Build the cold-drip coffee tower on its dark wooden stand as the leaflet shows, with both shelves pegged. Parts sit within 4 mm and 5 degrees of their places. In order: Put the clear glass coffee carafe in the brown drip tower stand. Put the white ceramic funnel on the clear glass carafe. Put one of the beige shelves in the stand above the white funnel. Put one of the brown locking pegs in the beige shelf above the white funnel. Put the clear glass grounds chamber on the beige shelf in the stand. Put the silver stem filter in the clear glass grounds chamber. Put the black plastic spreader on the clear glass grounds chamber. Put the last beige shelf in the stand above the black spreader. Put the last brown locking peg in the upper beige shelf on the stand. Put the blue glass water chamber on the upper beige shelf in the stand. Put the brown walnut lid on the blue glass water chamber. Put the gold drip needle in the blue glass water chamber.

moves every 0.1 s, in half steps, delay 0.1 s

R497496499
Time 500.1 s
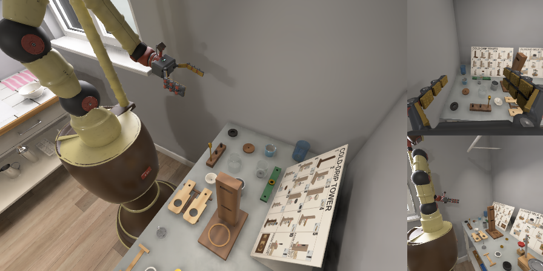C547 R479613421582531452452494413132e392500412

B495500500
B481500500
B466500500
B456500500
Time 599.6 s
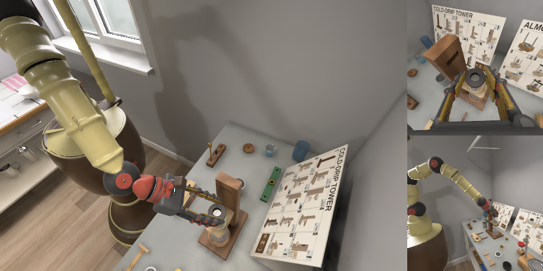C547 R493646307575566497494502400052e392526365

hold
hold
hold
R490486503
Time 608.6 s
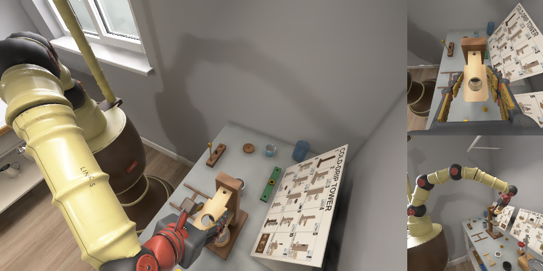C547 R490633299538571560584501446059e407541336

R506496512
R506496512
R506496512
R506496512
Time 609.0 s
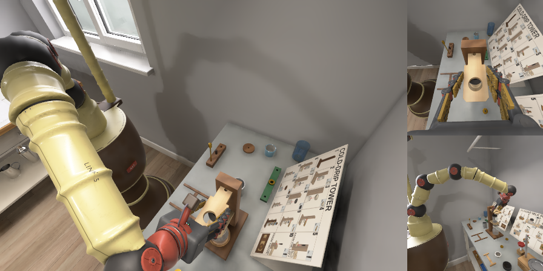C547 R491633301538571560584501446059e408540337

R506496512
R506496512
R506496512
R505496511
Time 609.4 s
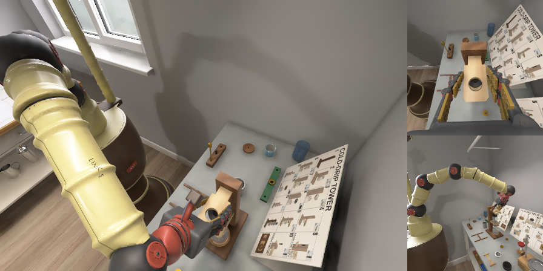C547 R493633303538571560584501446059e408540338

R505496511
R505496511
R505496511
R506496512
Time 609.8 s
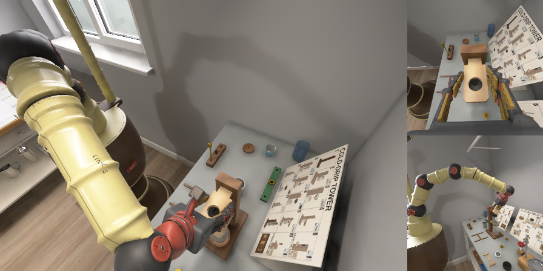C547 R494633305538571560584501446059e409539339

R506496512
R506496512
R506496512
R506496512
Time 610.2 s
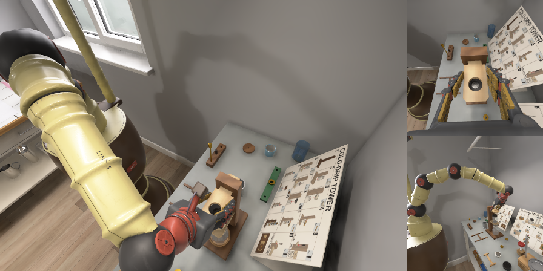C547 R495633307538571560584501446059e409539340

R506496512
R505496511
R504496507
hold
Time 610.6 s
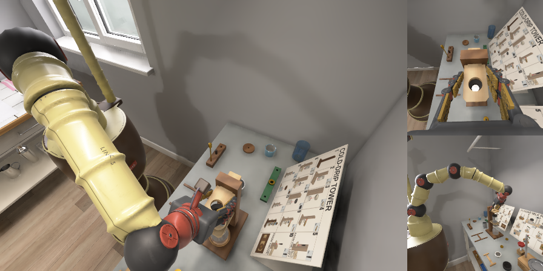C547 R496633309538571560584501446059e410538341

hold
R499496503499500498514
R499496503499500498512
hold
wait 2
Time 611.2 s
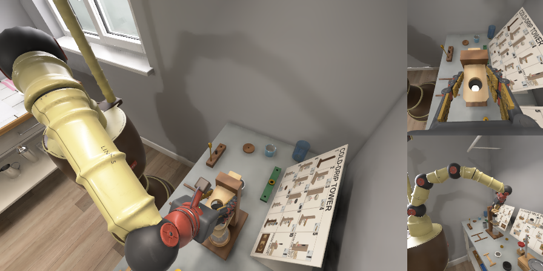C547 R497633309538571560584501446059e410538342

hold
hold
R499496503
R495482498
